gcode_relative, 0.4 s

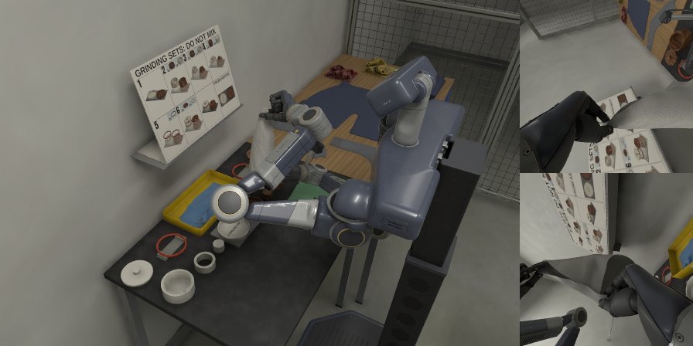R 414 -33 282, -17 81 56, 98 21 -1, 0, tips 14 39 125, 17 51 126, 6 44 65, -10 41 57, -21 40 52. L 445 -7 493, 91 9 -40, -15 98 -14, 0, tips 13 -40 125, 16 -52 126, 7 -45 63, -10 -43 56, -22 -42 51. Base. Camera -92 982 1170, 38 -68 -63, -87 -49 1

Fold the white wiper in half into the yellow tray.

T1 G91 G1 X0.7 Y-12.3 Z0.2 A-5.7 B-1.2 C-0.4 S0.0
T1 M100 (middle) 0.0 1.0 -0.9
T1 M100 (ring) -0.9 0.7 -0.4
T1 M100 (little) -0.4 0.9 -1.0
T2 G91 G1 X0.4 Y9.2 Z-12.4 A-1.7 B6.8 C5.0 S0.0
